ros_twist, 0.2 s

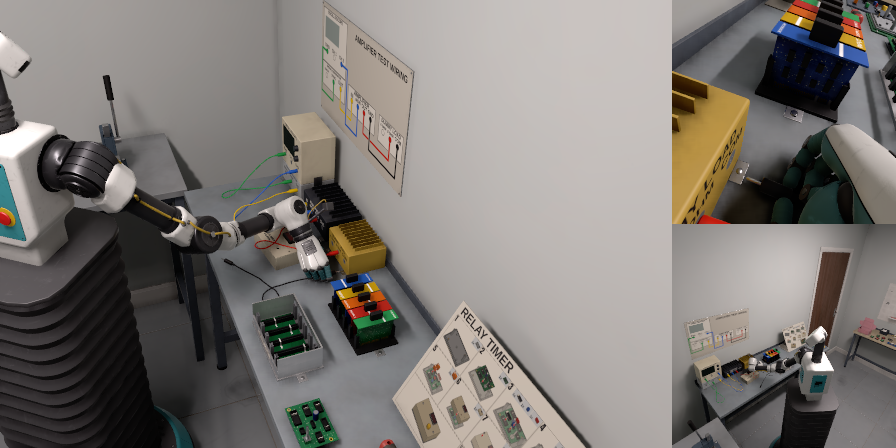R 388 -615 -7, 19 -28 -94, -83 -56 0, 1, tips 18 35 104, 19 60 105, 6 43 71, -10 40 63, -21 39 57. Base. Camera -991 -1008 1207, 79 21 -58, 28 -96 3

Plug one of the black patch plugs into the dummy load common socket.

twist: {linear: {x: 0.001, y: -0.001, z: 0.015}, angular: {x: 0.00, y: 0.00, z: 0.00}}
gripper: {position: 0.000}
thumb: {thumb_x: 0.002, thumb_y: 0.006, thumb_z: -0.001}
index: {index_x: 0.002, index_y: -0.010, index_z: -0.002}
middle: {middle_x: 0.000, middle_y: 0.000, middle_z: -0.012}
ring: {ring_x: 0.000, ring_y: 0.000, ring_z: -0.011}
little: {little_x: 0.000, little_y: 0.000, little_z: 0.000}
cmd_vel: {linear: {x: 0.000, y: 0.000}, angular: {z: 0.00}}
